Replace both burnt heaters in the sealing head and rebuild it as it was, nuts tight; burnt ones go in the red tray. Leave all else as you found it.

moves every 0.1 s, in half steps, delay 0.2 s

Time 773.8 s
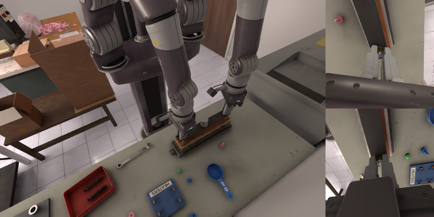C549 R508627322500600500542500409012e487508343 L557628349500600499502501600012e548506373

R498498501499604498500 L497498499500606500500
R498498501499604498500 L497498499499606503500
R498498501500604500500 L497498499499606503500
R498498501500604500500 L497498499500606500500
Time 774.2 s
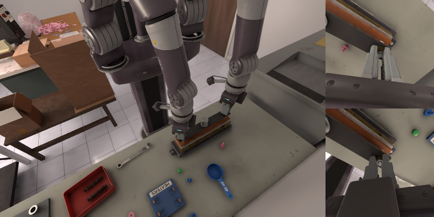C549 R508627322500600500466500406012e486508343 L557628349500600500571500570012e548506373

R498498501500606500500 L497498499500606500500
R498498501500604500500 L497498497498604501500
R498498501500604500500 L497498497498606501500
R498498501500604500500 L497498497498608501500
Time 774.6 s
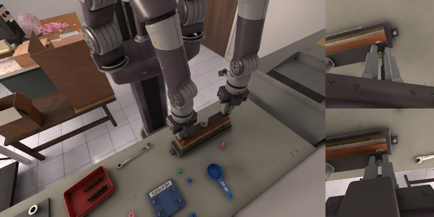C549 R508627322500600500409500459012e486508342 L558628349499600500600501498012e548506373

R498498501500604500500 L495498498499606503500
R498498501499604498500 L495498498499604503500
R500498500497604499500 L496498499498606501500
R500498500500604500500 L496498499498606501500
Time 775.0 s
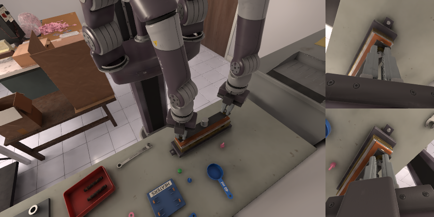C549 R508627322500600500407500537012e486508342 L558628349499600501568501427012e548506373

R500498500500594500500 L496498499500596500500
R498498501499568498500 L496498499501570502500
R498498501499546498500 L496498499501546502500
R498498501500536500500 L496498499498538501500
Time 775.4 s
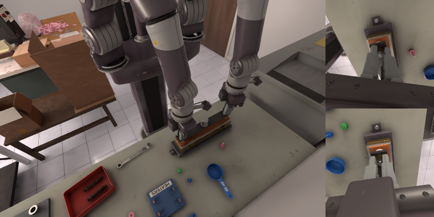C549 R508627322500600500456499590012e487508342 L558628349500600501502501400012e548507373

R498498501498534501500 L496498499498538501500
R500498500498536501500 L496498499500538500500
R500498500500532500500 L496498499500534500500
R500498500499522498500 L496498499501524502500
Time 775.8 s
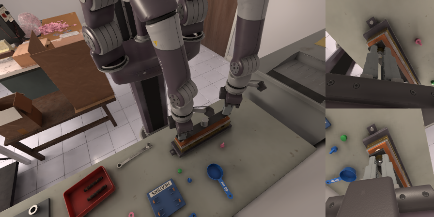C549 R508627322500600500484500599012e487508343 L558628349500600501473501404012e548507373

R498498501500490500500 L498498501500490500500
hold
hold
hold
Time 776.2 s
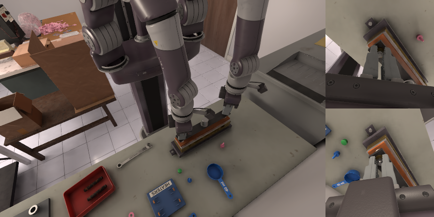C549 R508627322499600500489500599012e487508343 L558628349500600501468501405012e548507373

hold
R498498501500500500515 L498498501500500500515
hold
hold
hold
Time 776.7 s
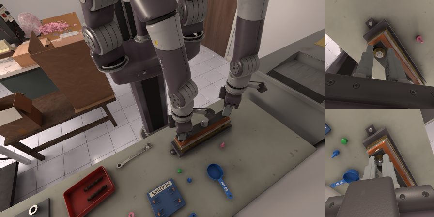C549 R508627322499600500489500599027e487508343 L558628349500600501468501405027e548507373

R499494503500498500500 L499492503
R496480501500496500500 L499480503
R490472501500484500518 L500466506500494500500
R479478501500462500500 L505456515500482500500
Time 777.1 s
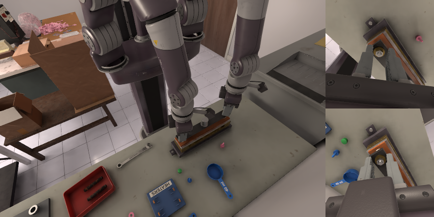C549 R508626322499600500488500599027e487508343 L558627349500600501468501405027e548506373

R469486496500438500500 L514452527499464498533
R458494496500416500500 L524456544499438498500
R452498496500400500500 L535458562500418500500
R449498495500394500500 L541456573502406499500
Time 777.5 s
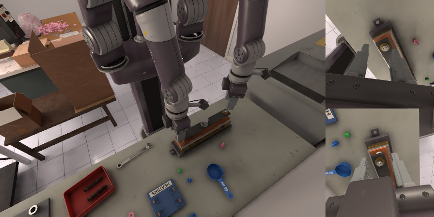C549 R503622321500600500453500588045e483504343 L560618353501600501489501401056e547499380

R447498495500392500500 L542454576502398499500
R449498495500394500500 L542454576502396499500
R449498495500392500500 L543452578502394499500
R447498495498392501500 L543452580502394499500
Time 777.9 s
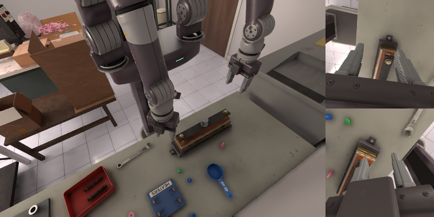C549 R492622320500600500404501527045e476502341 L569608368499600500558500419060e550490393

R447498495498392501500 L543452578502394499500
R447500495501392502500 L543452578504394499500
R449500495501394502500 L541456573504402499500
R447498495498392501500 L537462563502416499500
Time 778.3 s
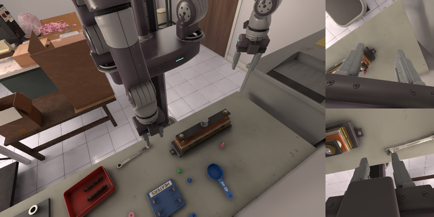C549 R480622319501600500415501448045e470500339 L579598385499600499599501486060e549483408

R447498495498392501500 L528470549502436499500
R447498493501392502500 L518480534504456499500
R449500493501394502500 L510488518502476499500
R449500495500398500500 L505494507502490499500
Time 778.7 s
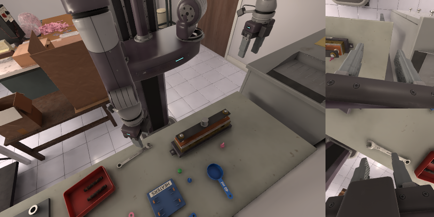C549 R469622317501600500480500402045e462499337 L586590398499600499591502542060e547480417

R456508496500412500500
R470524498498436501500
R481546500498462501500
R492570501498484501500
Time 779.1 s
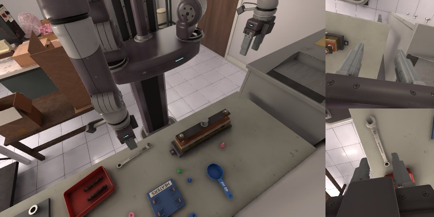C549 R459624316501600501548500412045e455500335 L587589399499600500587501549060e546479418

R497574503
R499554503500500500500
R499530503500500500500
hold
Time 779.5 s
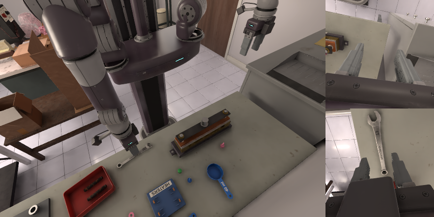C549 R458638316500600501559500419045e455512327 L587589399499600500587501549060e546479418

hold
hold
R500500500
hold
R501506502500500500478
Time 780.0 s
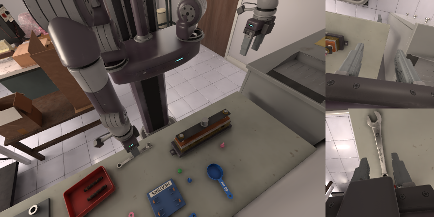C549 R458641316500600501558500419045e456515326 L587589399499600500587501549060e546479418

R503518503500498500500
R506528504
R504536505
R501538504
